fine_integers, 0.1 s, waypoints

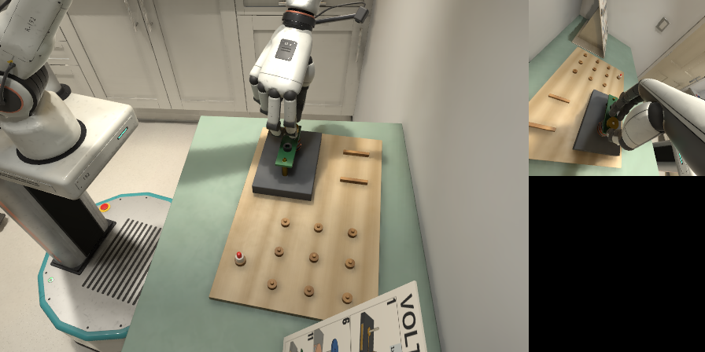R 654 143 115, 1 0 -100, -13 -99 0, 28, tips 20 42 177, 35 91 179, 9 92 178, -14 57 90, -30 56 81. Camera 829 -446 670, -25 59 -77, 94 33 -5
65400,14307,11481,31345,-2026,129,2850,2027,4188,17673,3490,9090,17894,880,9246,17834,-1355,5691,8982,-3015,5626,8058

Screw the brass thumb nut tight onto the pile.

65374,14358,11615,30562,7051,175,3003,2035,4021,17669,3383,9434,17888,879,9211,17834,-1362,5693,8996,-3015,5627,8160
